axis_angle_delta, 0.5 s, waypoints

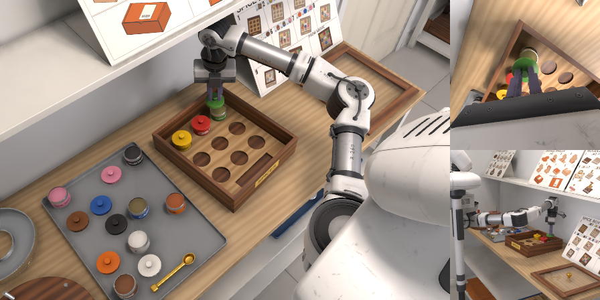R 765 -212 112, 1 1 -100, -70 -71 -1, 14. Base. Camera 206 351 967, 39 -42 -82, -73 -68 1

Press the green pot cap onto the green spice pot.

position: -0.2 -1.2 -0.2; rotation: -0.86 0.47 -0.21 0.1; gripper: 0.0
base: 0.0 0.0 0.0
